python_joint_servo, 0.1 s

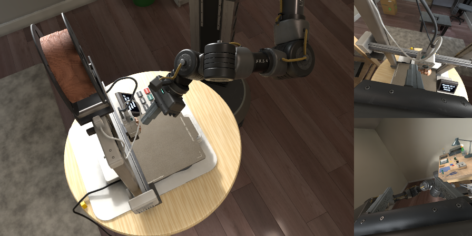R joints 93 52 -40 143 -44 -3 -35, 383 -80 621, 33 94 -7, 91 -34 -24, 110. L joints 58 18 -49 95 -63 -43 -99, 651 17 234, 59 -49 -64, -69 -72 -9, 0. Torso joints 826. Camera 990 289 1008, -42 -22 -88, -33 94 -7
right.servo_j([1.628, 0.909, -0.702, 2.500, -0.773, -0.057, -0.605])
right.gripper.move(0.110)
left.servo_j([1.014, 0.311, -0.856, 1.665, -1.101, -0.755, -1.728])
left.gripper.move(0.000)
torso.move(0.826)

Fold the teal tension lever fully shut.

left.servo_j([1.033, 0.335, -0.884, 1.704, -1.123, -0.720, -1.824])
